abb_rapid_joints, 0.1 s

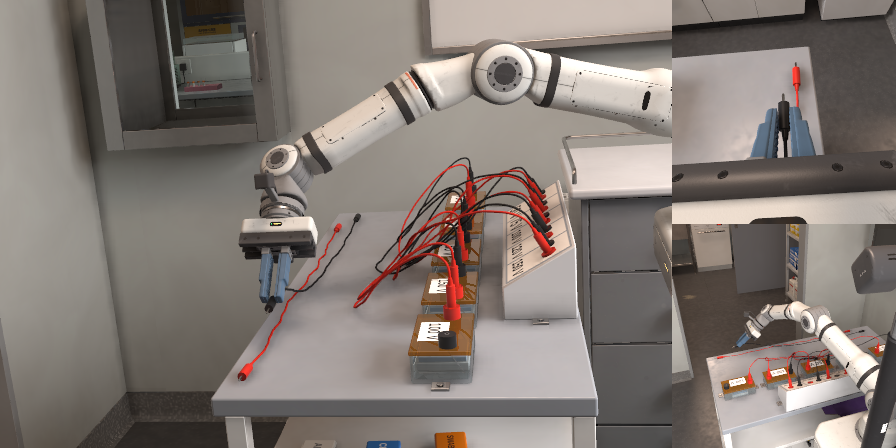R joints -16 67 49 54 63 78, 755 372 86, -3 75 -67, 100 5 0, 11. Torso joints 518. Camera 351 1624 516, 22 -94 -25, -97 -21 -9
MoveAbsJ [-16.4,66.5,49.4,54.3,63.0,77.9], vmax, fine, tool0;
g_MoveTo 11.2;
Set_torso [518.3];

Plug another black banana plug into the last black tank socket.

MoveAbsJ [-18.1,61.7,48.4,42.2,66.1,87.0], vmax, fine, tool0;
g_MoveTo 0.5;
